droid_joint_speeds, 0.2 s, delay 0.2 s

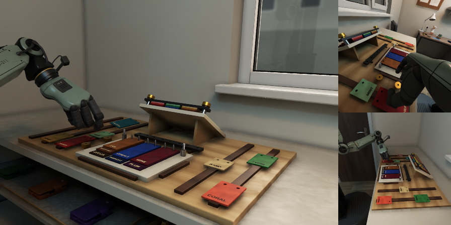R joints -13 0 108 -44 -106 115, 504 -66 71, 35 -12 -93, -31 -95 0, 35, tips 20 19 136, 21 93 137, 8 52 89, -13 48 80. Torso joints 701. Camera -167 -533 277, 93 31 -20, 32 -95 3

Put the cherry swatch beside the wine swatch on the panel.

[-0.16, 0.01, -0.18, 0.03, 0.01, 0.23, 0.70, 0.000, 0.000, 0.000, 0.000, 0.000, 0.000, 0.000, 0.000, 0.000, 0.000, 0.000, 0.000, 0.000]
